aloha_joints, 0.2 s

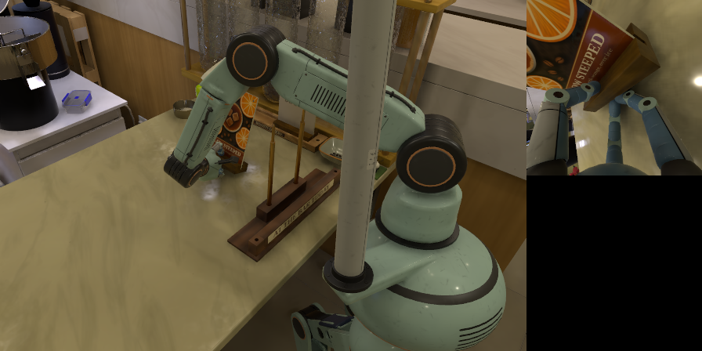R joints -46 58 92 -82 65 -17, 481 247 22, 63 -56 -54, -28 48 -83, 19, tips 0 -31 146, 2 8 146, -11 8 143. Torso joints 237. Base. Camera -435 560 749, 69 -36 -63, -43 -90 3
[-0.795, 1.007, 1.611, -1.429, 1.141, -0.291, 0.14, 0.000, -0.031, 0.146, 0.002, 0.008, 0.146, -0.011, 0.008, 0.143, 0.237, 0.000, 0.000, 0.000]

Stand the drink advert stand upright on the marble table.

[-0.783, 0.958, 1.649, -1.414, 1.041, -0.272, 0.03, 0.000, -0.020, 0.143, -0.006, -0.002, 0.140, -0.009, 0.005, 0.142, 0.237, 0.000, 0.000, 0.000]
